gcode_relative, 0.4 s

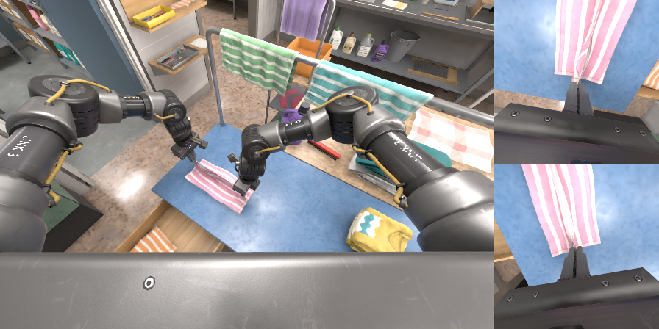R 428 10 949, 7 12 -99, 84 -55 0, 2. L 571 237 950, 0 0 -100, -84 55 0, 2. Base. Head 0 58. Camera 119 0 1625, 53 0 -85, 0 -100 0

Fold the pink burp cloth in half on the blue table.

T1 G91 G1 X16.8 Y-10.8 Z-27.8 A0.0 B0.0 C0.0 S4.0
T2 G91 G1 X16.7 Y-11.0 Z-28.5 A0.0 B0.0 C0.0 S4.3
